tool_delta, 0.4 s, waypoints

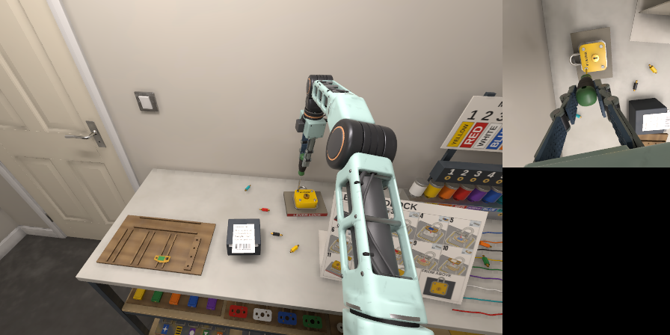R 204 527 698, -1 100 4, 13 4 -99, 31. Base. Camera 773, 0 63 77, 100 0 0

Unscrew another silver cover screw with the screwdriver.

R500501502500500400470 B500500500
